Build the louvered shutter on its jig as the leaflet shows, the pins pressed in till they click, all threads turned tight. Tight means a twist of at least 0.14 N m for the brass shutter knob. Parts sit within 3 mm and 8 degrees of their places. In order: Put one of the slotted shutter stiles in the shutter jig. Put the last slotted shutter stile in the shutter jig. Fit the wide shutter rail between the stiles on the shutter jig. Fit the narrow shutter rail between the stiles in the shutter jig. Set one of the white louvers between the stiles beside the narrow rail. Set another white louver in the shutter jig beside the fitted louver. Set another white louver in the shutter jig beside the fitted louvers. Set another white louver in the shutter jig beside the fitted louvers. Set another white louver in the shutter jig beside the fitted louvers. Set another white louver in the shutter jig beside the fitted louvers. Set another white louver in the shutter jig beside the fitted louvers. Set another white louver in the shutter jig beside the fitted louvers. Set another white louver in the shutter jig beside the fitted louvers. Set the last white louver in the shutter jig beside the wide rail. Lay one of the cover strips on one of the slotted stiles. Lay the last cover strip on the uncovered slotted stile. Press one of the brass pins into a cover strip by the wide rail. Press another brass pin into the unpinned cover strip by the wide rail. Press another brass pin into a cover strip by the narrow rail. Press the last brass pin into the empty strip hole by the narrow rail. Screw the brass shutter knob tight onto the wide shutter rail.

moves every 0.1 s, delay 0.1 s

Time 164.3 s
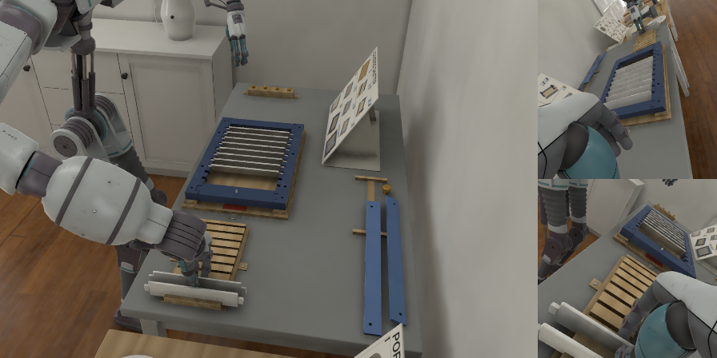C536 R458717454499600494517506598006t522544653i530570655m506570655e365603439 L472681703501600500470500595050t522477653i529407655m506407654e390565779

Rt499500500m500499500
Rt501510496i500494497m501497497
Rt502522492i499488495m501494496
R501498500t503530488i499484492m501491495
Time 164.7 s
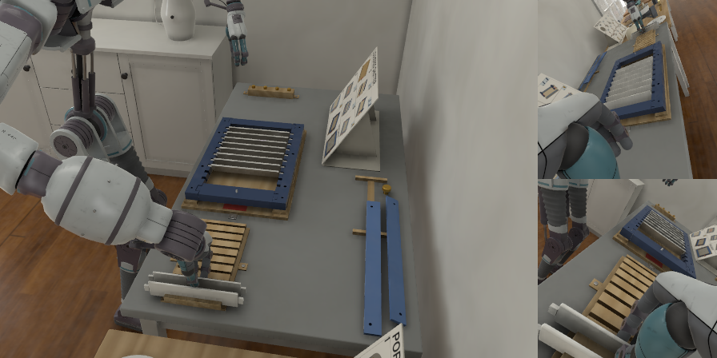C536 R458717454499600494517506598002t522545653i530567654m506568654e365602439 L472681703501600500470500595050t522477653i529407655m506407654e390565779

R501486500t503527489
R501473502t503527489i499482492m500490496
R502467513501500500500
R505469528502500500500
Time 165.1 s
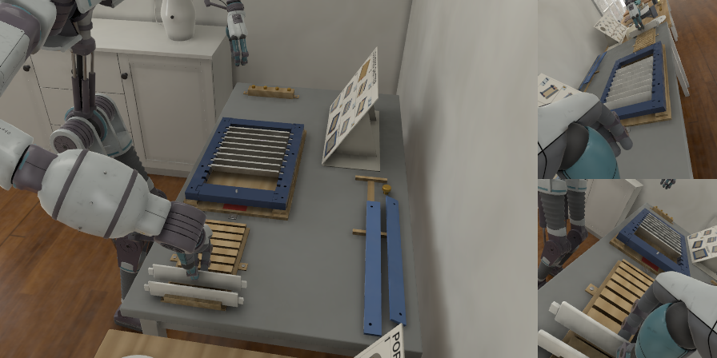C536 R458710454500600494517506598000t521547653i529567654m506567654e363600438 L472681702501600500470500595050t522477653i529407655m506407654e390565779

R509476544505500499500
R513483555509500499500
R514491560512500498500
R514495561514500498500
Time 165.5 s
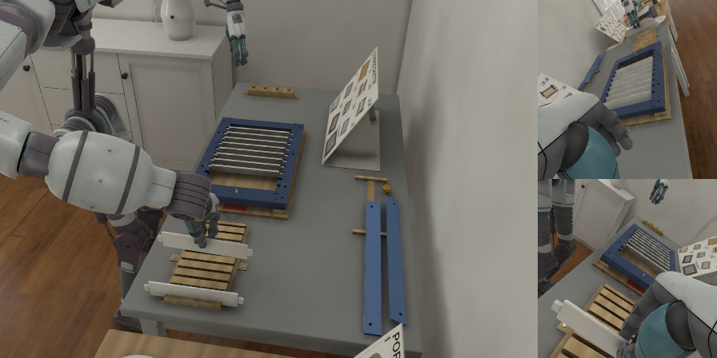C536 R462701473501600502518498598000t521547653i529567654m505567654e362599438 L472681703501600500470500595050t522477653i529407655m506407654e390565779

R513498560515500497500
R514499561515500497500
R513501561515500497500e519515503
R514501562516500497500e521517504
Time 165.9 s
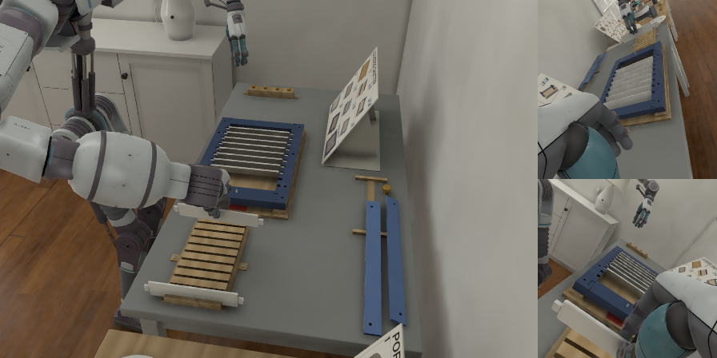C536 R468699499504598522517478596000t521547653i529567654m505567654e367604439 L472681703501600500470500595050t522477653i529407655m506407654e390565779

R514501561515500497500e521520505
R513503562515500497500e522526507
R513504562514501497500e522527508
R513505561513501497500e523528510
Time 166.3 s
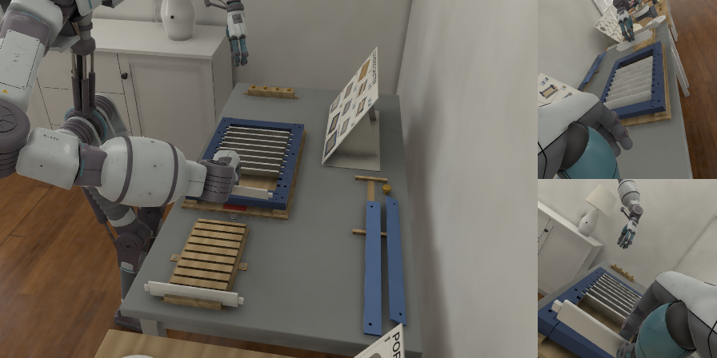C536 R475700525508591541516458589000t521547653i529567654m505567654e377613441 L472681703500600500470500595050t522477653i529407655m506407654e390565779

R513507557509500498500
R512510551506500498500
R508514538
R504517523
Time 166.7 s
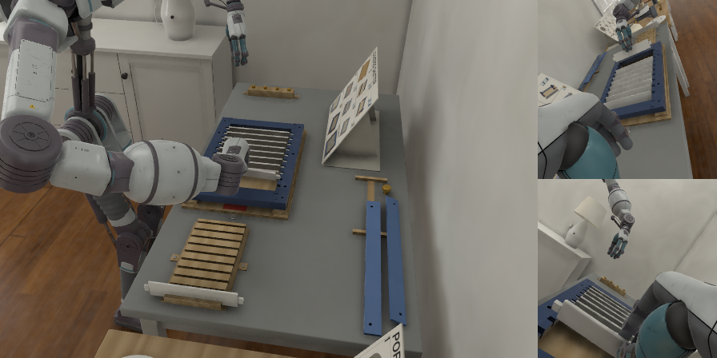C536 R480703548510585551515448584000t521547653i529567654m505567654e387624445 L472681703501600500470500595050t522477653i529407655m506407654e390564779

R502511509
R500505502
hold
hold
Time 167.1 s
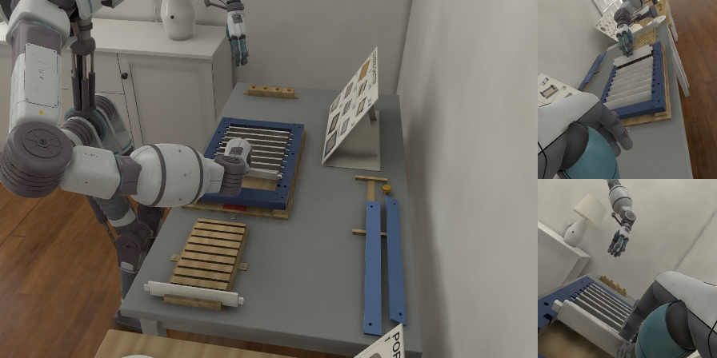C536 R481707552511585551515447584000t521547653i529567654m505567654e390629448 L472681703501600500470500595050t522477653i529407655m506407654e390564779

R500502502501497499500
R499504503502495499500e507504503
R500507504
R501508504
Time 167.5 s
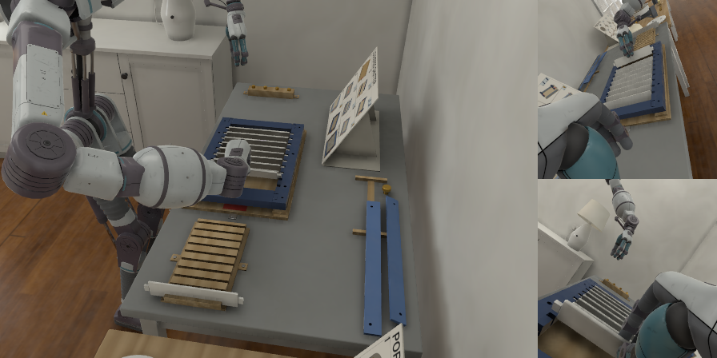C536 R480708553510584553511446583000t521547653i529567654m505567654e391630448 L472681703500600500470500595050t522477653i529407655m506407654e390565779

R500510505
R500511506
R501512507
R501513508
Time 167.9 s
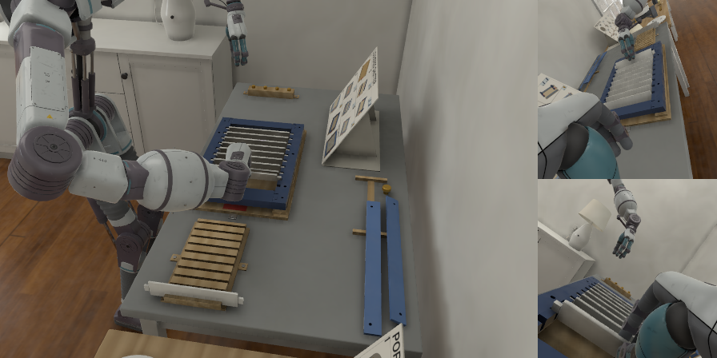C536 R481712555510584553511446583000t521547653i529567654m505567654e393632450 L472681703501600500470500595050t522477653i529407655m506407654e390564779

R501512507
R501509505
R501504502
hold
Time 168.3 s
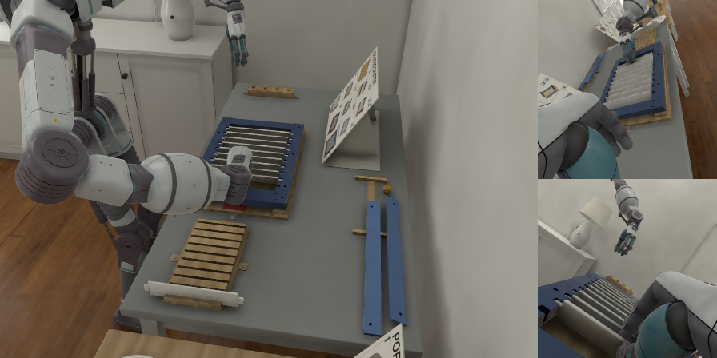C536 R481716558509584553511446583000t521547653i529567654m505567654e394636452 L472681703501600500470500595050t522477653i529407655m506407654e390564779

hold
Rt502520493i500486495m501493497
Rt500507498i500495498m500498499
R500499499t500499500i500501500m500501500
hold
R500499499i500501500m500501500
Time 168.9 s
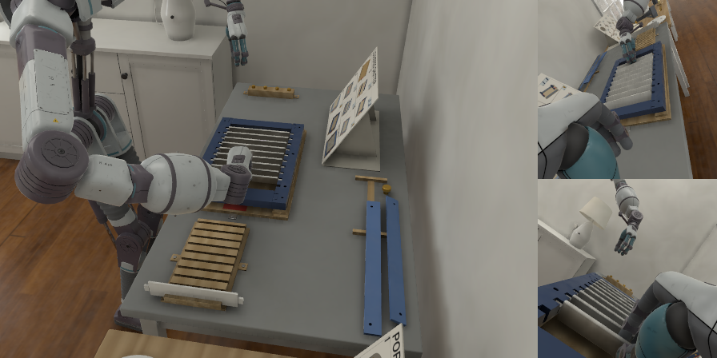C536 R481716557509584553511446583003t521545653i528569655m505568655e394636452 L472681703501600500470500595050t522477653i529407655m506407654e390564779

R500497499t500500499
R499489494t500498500i500503500m500503500
R498481488t500496499i500504499m500504499
R497477481t500496500
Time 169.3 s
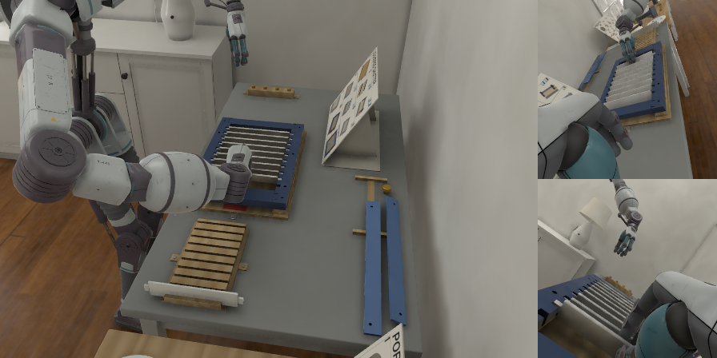C536 R481713556510584553511446583006t521544653i528571655m505570655e393635451 L472681703501600500470500595050t522477653i529407655m506407654e390564779

R494478476499499500500t500498500i500502500m500504500
R492483461497500500500t500500501i501501501
R489487447494500501500e476471485
R487492439491500502500m501500500e475468485
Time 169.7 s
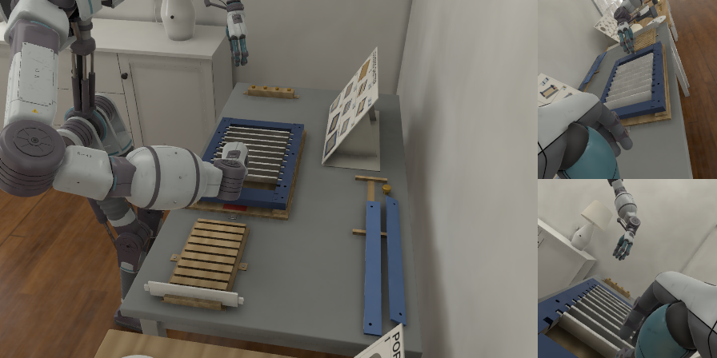C536 R478705543510586550511449585013t521541653i529574655m505575654e387627446 L472681703501600500470500595050t522477653i529407655m506407654e390564779

R486495437489501502500e476468488
R487497437487501503500e477471490
R487498437486501503500e478473492
R486501438486501503500e480477493
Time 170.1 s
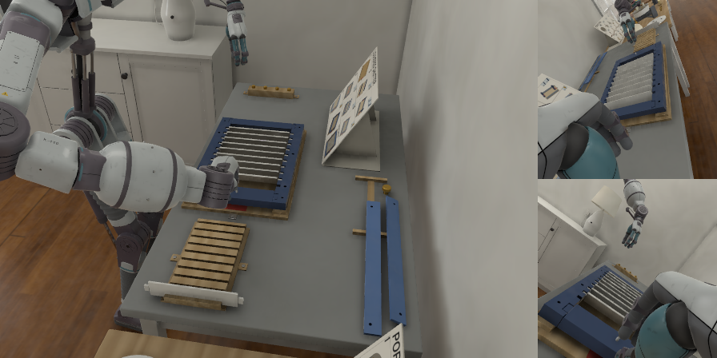C536 R472703516508593536513463592012t521541653i529574655m506575654e376614441 L472681703501600500470500595050t522477653i529407655m506407654e389564779

R487499437486501503500e479477494
R487500437485501503500
R488499437485501503500i500501500
R487501437485501503500
